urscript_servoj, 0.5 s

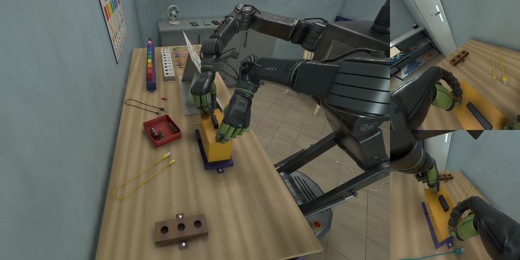R joints 101 41 -107 96 108 -40 12, 511 -69 140, -21 24 -95, 76 65 0, 22, tips 15 27 124, 24 64 125, 6 65 126, -10 40 66, -21 39 60. L joints 106 13 -109 100 73 -99 159, 508 69 140, 27 -11 -96, -36 -93 0, 23, tips 15 -27 124, 23 -64 125, 6 -67 126, -10 -40 66, -21 -39 59. Torso joints 370. Base. Camera 671 503 566, -13 -73 -67, -98 18 0
servoj([1.7635, 0.7173, -1.8627, 1.6716, 1.8937, -0.6960, 0.2125]) # right
rq_move(197) # right
set_thumb([0.015, 0.027, 0.124]) # right
set_index([0.024, 0.064, 0.125]) # right
set_middle([0.006, 0.065, 0.126]) # right
set_ring([-0.010, 0.040, 0.066]) # right
set_little([-0.021, 0.039, 0.060]) # right
servoj([1.8482, 0.2284, -1.9088, 1.7430, 1.2713, -1.7336, 2.7774]) # left
rq_move(193) # left
set_thumb([0.015, -0.027, 0.124]) # left
set_index([0.023, -0.064, 0.125]) # left
set_middle([0.006, -0.067, 0.126]) # left
set_ring([-0.010, -0.040, 0.066]) # left
set_little([-0.021, -0.039, 0.059]) # left
set_torso([0.370])
set_base([0.000, 0.000, 0.0000])

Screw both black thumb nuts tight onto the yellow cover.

servoj([1.8574, 0.7189, -1.9788, 1.7735, 1.6709, -0.6051, 0.6150]) # right
rq_move(249) # right
set_thumb([0.018, 0.061, 0.111]) # right
set_index([0.021, 0.048, 0.119]) # right
set_middle([0.006, 0.048, 0.118]) # right
set_ring([-0.010, 0.040, 0.061]) # right
set_little([-0.020, 0.040, 0.055]) # right
servoj([1.8934, 0.4466, -1.9569, 1.9627, 1.0501, -1.3949, 2.3619]) # left
rq_move(241) # left
set_thumb([0.016, -0.036, 0.122]) # left
set_index([0.023, -0.059, 0.123]) # left
set_middle([0.006, -0.061, 0.124]) # left
set_ring([-0.010, -0.040, 0.063]) # left
set_little([-0.021, -0.040, 0.056]) # left
set_base([0.000, 0.000, -0.0003])
